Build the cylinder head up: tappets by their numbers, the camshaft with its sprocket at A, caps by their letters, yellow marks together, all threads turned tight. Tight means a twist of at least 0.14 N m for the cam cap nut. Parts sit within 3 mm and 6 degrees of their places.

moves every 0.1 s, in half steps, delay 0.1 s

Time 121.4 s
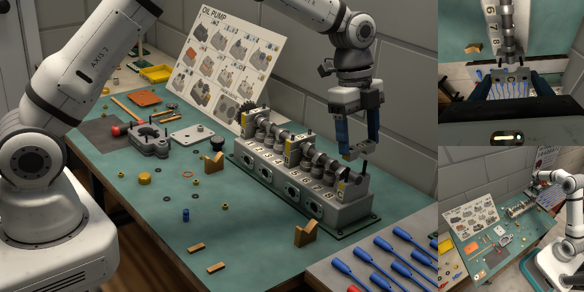C529 R571634488515597480582499557075e481540474

hold
hold
R501506503
R501512503502500501500
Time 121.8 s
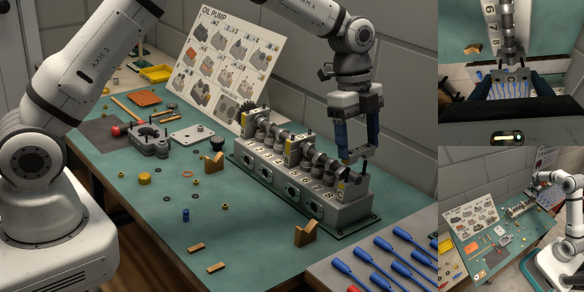C529 R571635488515597480582499557075e482540474

R500516504
R499516502
R499514502
R500514500
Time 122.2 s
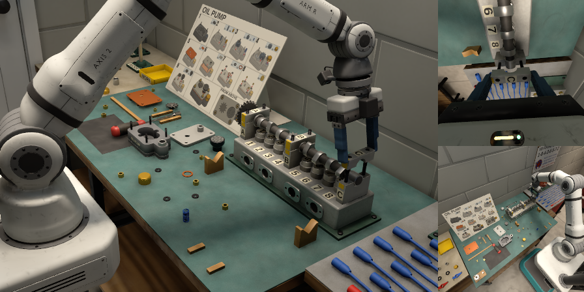C529 R571638489515597480582499557075e483541474

R500518500502498501500
R500522500
R500522500
R500522500
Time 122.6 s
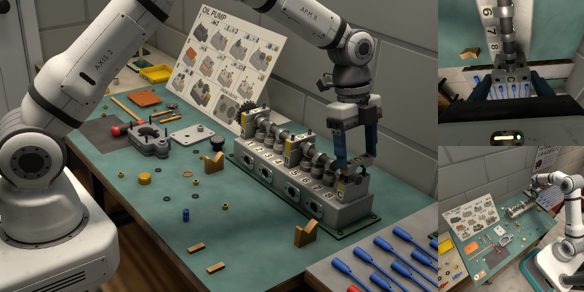C529 R571642489515597481582499558076e484542474

R500520500
R499518502
R499512502
hold
